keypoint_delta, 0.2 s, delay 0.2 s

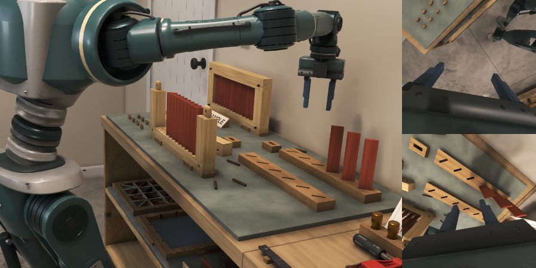R 316 271 1276, -1 100 0, 94 1 -35, 48. L -409 212 1636, 0 100 0, -44 0 -90, 110. Base. Camera 484, 1 27 96, 100 -4 0

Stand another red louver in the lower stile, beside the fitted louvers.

R551524474502501500502500500 L500500500
